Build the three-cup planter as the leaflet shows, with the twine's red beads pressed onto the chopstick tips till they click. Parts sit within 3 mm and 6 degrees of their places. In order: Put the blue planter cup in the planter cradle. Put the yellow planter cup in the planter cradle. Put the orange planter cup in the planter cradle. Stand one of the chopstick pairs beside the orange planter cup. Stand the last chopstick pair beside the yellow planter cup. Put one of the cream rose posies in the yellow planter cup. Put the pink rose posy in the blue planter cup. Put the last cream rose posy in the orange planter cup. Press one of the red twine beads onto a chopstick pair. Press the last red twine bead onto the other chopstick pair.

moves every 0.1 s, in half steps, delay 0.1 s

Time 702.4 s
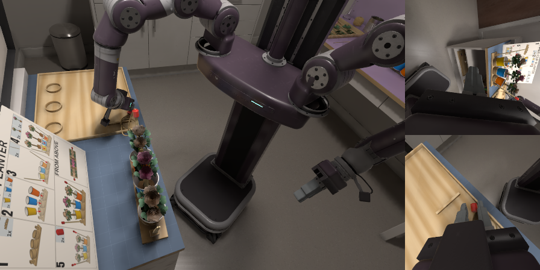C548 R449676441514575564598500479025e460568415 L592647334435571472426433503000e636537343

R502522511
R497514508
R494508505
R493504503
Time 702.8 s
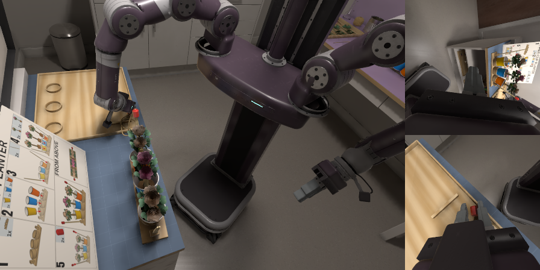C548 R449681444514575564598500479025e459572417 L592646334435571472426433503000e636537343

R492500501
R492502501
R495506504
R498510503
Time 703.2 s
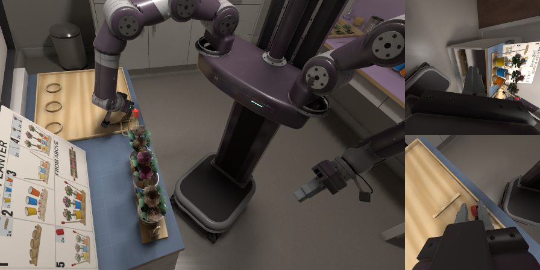C548 R448682444514575564598500479025e458573417 L592647334435571472426433503000e636537343

R498514503e507516505 Le501500498
R496514502
R497510505
hold
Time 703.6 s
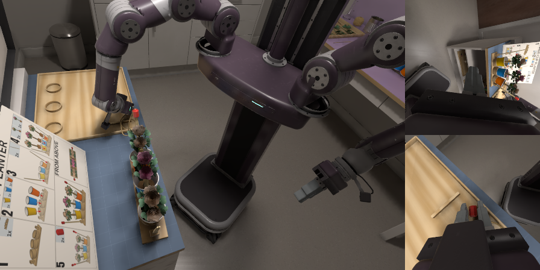C548 R448684444514575564598500478025e459576418 L592647334435571472426433503000e636537343

hold
hold
R502498501500500500475
R502498501
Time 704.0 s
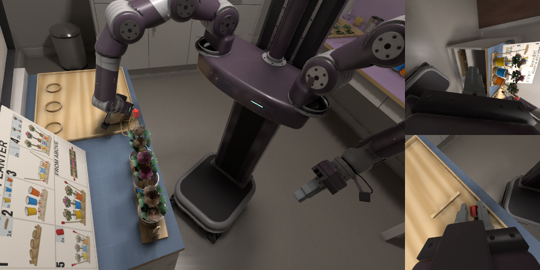C548 R447684444514575564598500479025e459576418 L592646334435571472426433503000e636537343

hold
hold
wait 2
R502492501
R502484501
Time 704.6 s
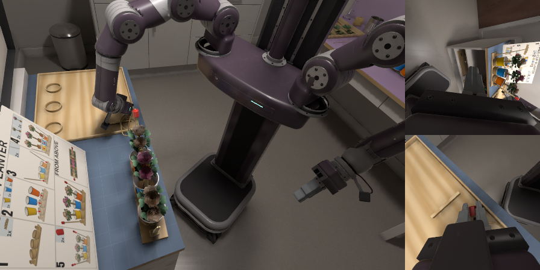C548 R447684444514575564598500479018e459576418 L592646334435571472426433503000e636537343

R504468498499500502500
R509454494497502505500
R521438483493502510500
R538428470490502515500
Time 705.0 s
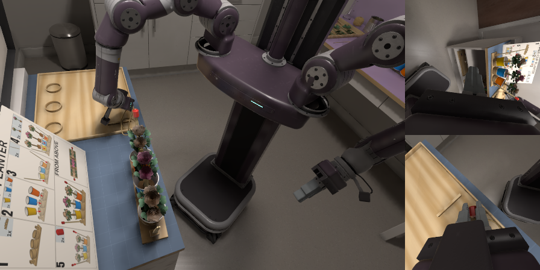C548 R449676443512577562598503478018e460568417 L592647334435571472426433503000e636537343

R550420457486504520500
R557420447485506521500
R560422439482506522500
R560426432481504521500
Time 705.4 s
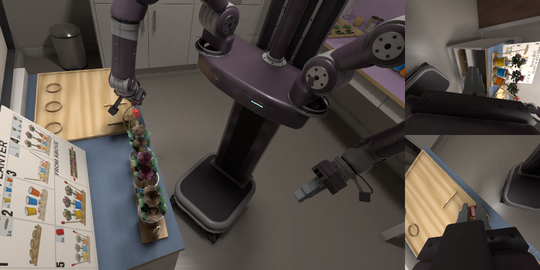C548 R460659432499584554595517475018e472547413 L592647334435571472426433503000e636537343

R562434426481504521500
R561438420479506520500
R558442416479506520500
R559446412478506521500
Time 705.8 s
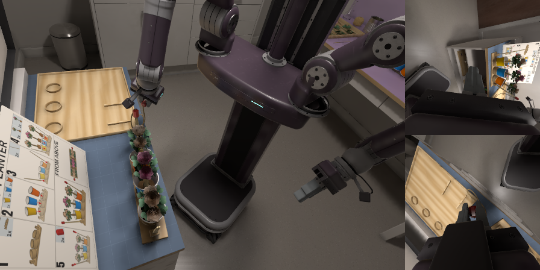C548 R473644415485590540591529469018e493529411 L592647334435571472426433503000e636537343

R557452408477506518500
R555456404476506517500
R554460401476506517500
R554464399476506517500
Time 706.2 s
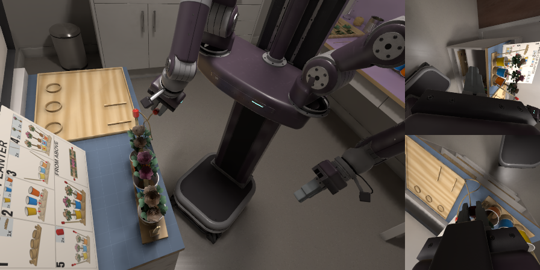C548 R486634395472592526584537460018e510520410 L592647334435571472426433503000e636537343

R553468396474506516500
R550472393474506516500
R547474391473504518500
R546478388471504517500
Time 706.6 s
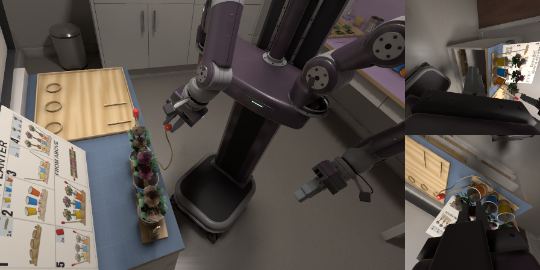C548 R498627371460591510577539449018e522519408 L592647334435571472426433503000e636537343

R545484387472504515500
R542488388472504515500
R537494384471502514500
R534498382471502514500
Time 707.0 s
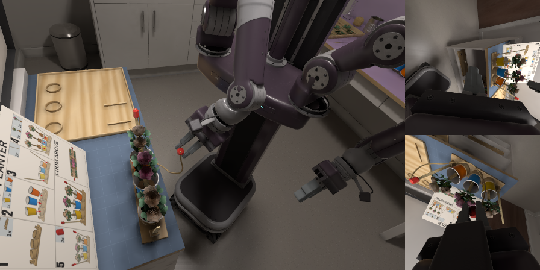C548 R508624347450586494570537439018e530525400 L592647334435571472426433503000e636537343

R527508382468502514500
R517516382468502514500
R504526393470502511500
R494534408473500510500
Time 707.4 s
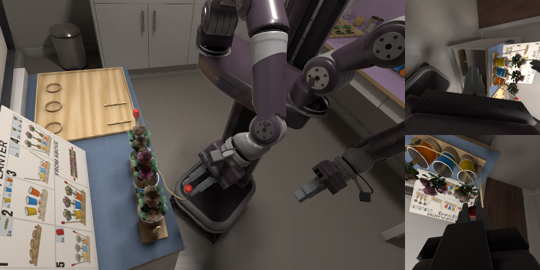C548 R513626321441578479565530430018e537539389 L592647334435571472426433503000e636537343

R487528435479498510500
R488520462484498506500
R494508484
hold
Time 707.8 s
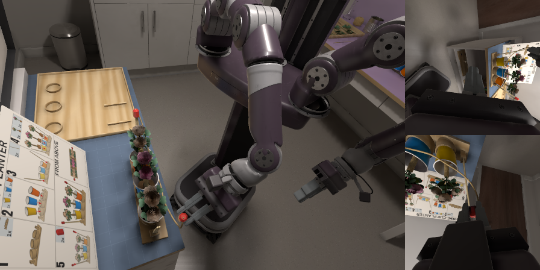C548 R511632308437572469563524427018e537552382 L592647333435571472426433503000e636537343

hold
hold
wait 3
R490498500
R479498495
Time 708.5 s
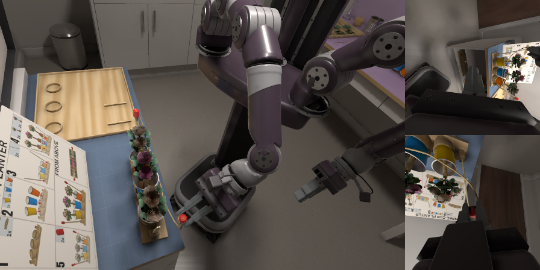C548 R511632308437571469564524427018e537552382 L592647334435571472426433503000e636537343

R470498491
R462496488500500503500
R462496488
R470500491
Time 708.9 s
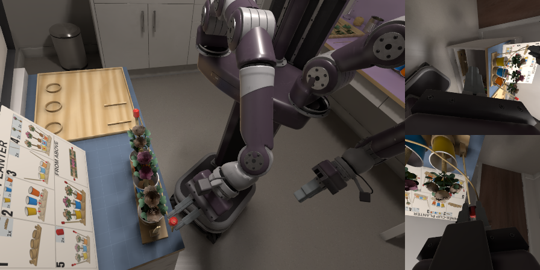C548 R504632305437571469563525427018e534554381 L592647334435571472426433503000e636537343

R479502495
R486504500
R489506502
R493506503
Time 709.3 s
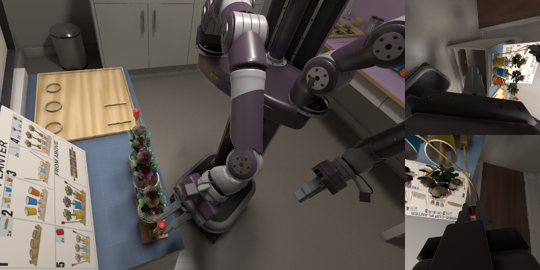C548 R499633304436571469563525427018e531556380 L592647334435571472426433503000e636537343

R495506504
R497508505
R498508506
R500508507
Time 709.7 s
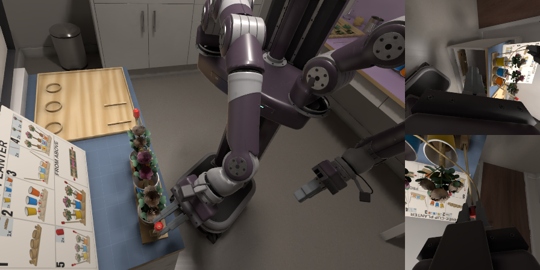C548 R498635304436571469563525427018e531557379 L592647334435571472426433503000e636537343

R501506506
R500504503
hold
hold
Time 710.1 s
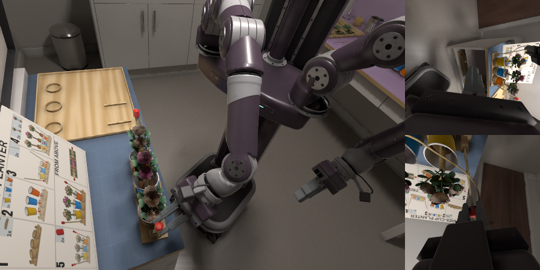C548 R498637304436571469563525427018e531558379 L592647334435571472426433503000e636537343

hold
R499498504
hold
R498498506498500499500
R497496508497500498500
R498498510496500499500
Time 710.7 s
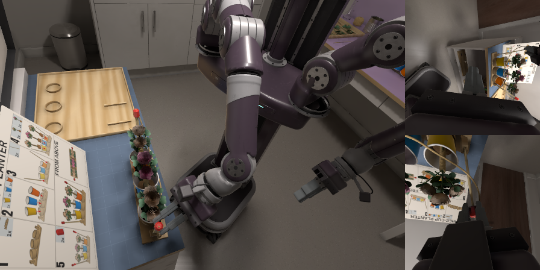C548 R498637305437571469563524427018e530558380 L592647334435571472426433503000e636537343

R498504510
R499510509498500499500
R497512508
R498510506
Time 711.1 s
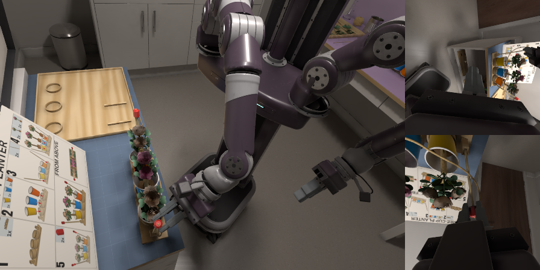C548 R497638306437570467564522426018e530557380 L592647334435571472426433503000e636537343

R499516509
R499518509
R496522509
hold
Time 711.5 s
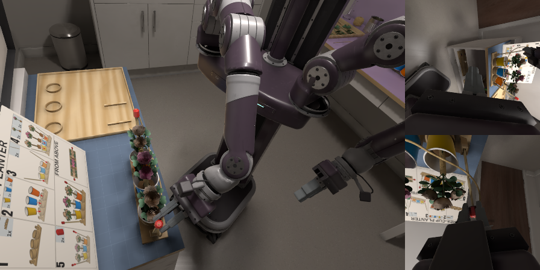C548 R498639306437569466564522426018e530557380 L592646334435570472426433503000e636537343

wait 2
R494514508
R495506507
R497502505
R498496503
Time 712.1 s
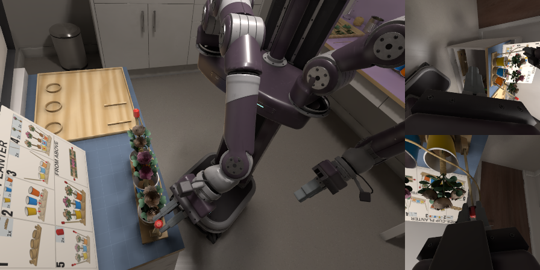C548 R497639306437570466564522426018e530557381 L592647334435571472426433503000e636537343

R499494502503500500500
R500494500
R502496501504500501500
R502500501
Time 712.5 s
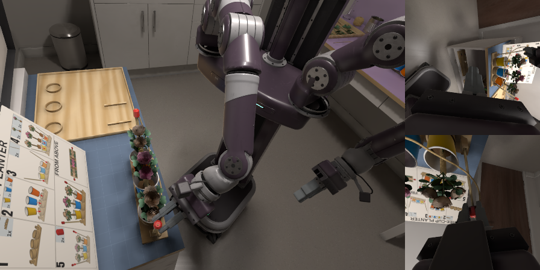C548 R497638306437571467564522426018e530557380 L592647333435571472426433503000e636537343

R502502501503500502500
R502504501
hold
hold
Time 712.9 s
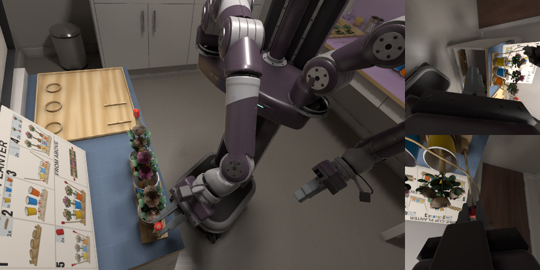C548 R498639305437571468564524427018e530558379 L592647334435571472426433503000e636537343

hold
R499500504503500500518 L504494505
R499498504 L510490507500500500540
R502494504500500500500 L520490509500500500540
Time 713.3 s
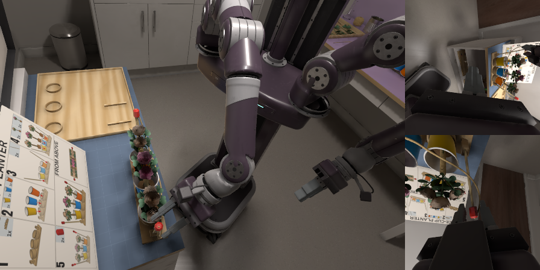C548 R498639305437571469564525427036e530559379 L593646334435571472426433503003e636537344

R508488506 L529492511500500500540
R516476511 L532498513500500500540
R526462516500500500518 L530504513500500500535
R536448518 L522506510
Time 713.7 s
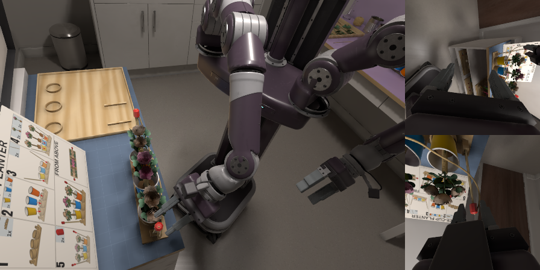C548 R500636306437571469564525427050e531556380 L599645336435570472426433503093e641535348

R542436520500500500540 L513508506
R547430520 L505504503
R552428519 L500500503
R557436520
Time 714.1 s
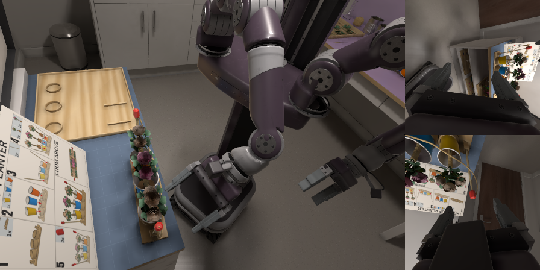C548 R510622310437571468564525427094e536545385 L602646337435570472426433503094e644537349

R554450521
R542468517
R526482511
R513492506
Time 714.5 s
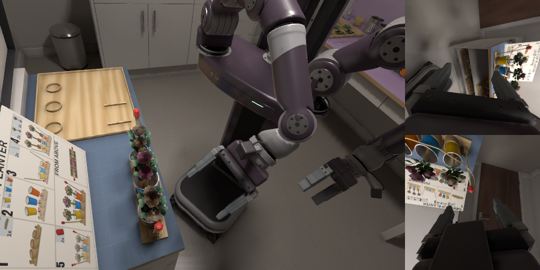C548 R521613314437571469564525427094e542538390 L602647337435571472426433503094e644537349

hold
hold
R499498502
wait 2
L499498504
hold
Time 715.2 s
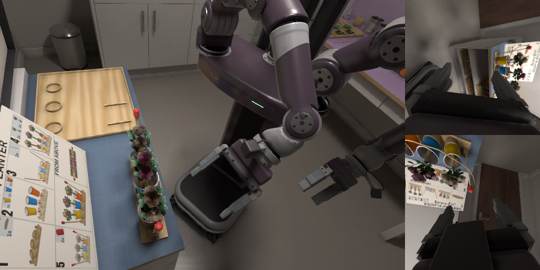C548 R522612314437571469564525427094e542538390 L602646337435571472426433503094e644537349

hold
hold
L499498502
hold
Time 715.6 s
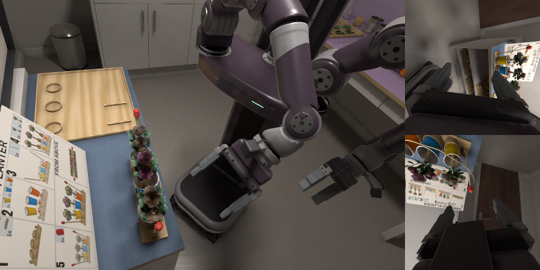C548 R522612314437571469564525427094e542538390 L602646337435571472426433503094e645537350

hold
hold
hold
hold
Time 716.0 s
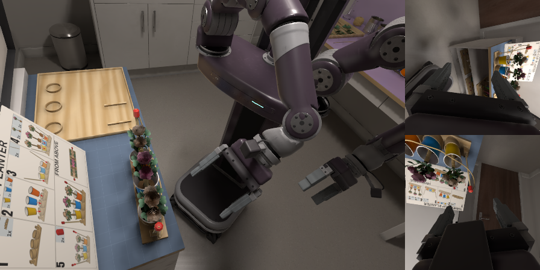C548 R521612314437571469564525427094e542538390 L602646337435571472426433503094e644537350

done
